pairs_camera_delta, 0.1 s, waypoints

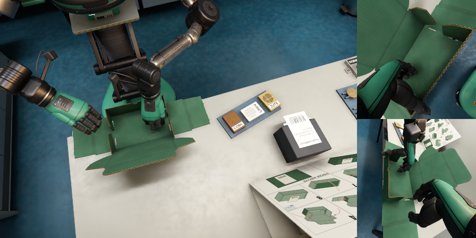R -281 1 655, 2 41 91, 95 29 -15, 34, tips 15 22 124, 21 71 125, 4 71 125, -13 72 122, -28 74 110. L -92 -33 757, 9 -5 100, 7 -100 -5, 87, tips 15 9 124, 20 -91 126, 4 -95 125, -13 -93 121, -27 -92 108. Base. Camera 1565, -2 -40 -92

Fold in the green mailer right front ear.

R: position x=+20 y=+22 z=+1 rotation rx=-6.7 ry=-7.3 rz=-14.9 grip=+1 thumb thumb_x=+0 thumb_y=+0 thumb_z=+0 index index_x=+0 index_y=-1 index_z=+0 middle middle_x=+0 middle_y=+0 middle_z=+0 ring ring_x=+0 ring_y=+0 ring_z=+0 little little_x=+0 little_y=+0 little_z=+0 | L: position x=+1 y=+2 z=+14 rotation rx=+2.0 ry=+0.2 rz=+0.0 grip=+1 thumb thumb_x=+0 thumb_y=-4 thumb_z=+1 index index_x=+1 index_y=-6 index_z=-1 middle middle_x=+0 middle_y=-1 middle_z=+1 ring ring_x=+0 ring_y=+0 ring_z=+0 little little_x=+0 little_y=-2 little_z=+0 | base forward=+0 left=-1 turn_left=+0.0
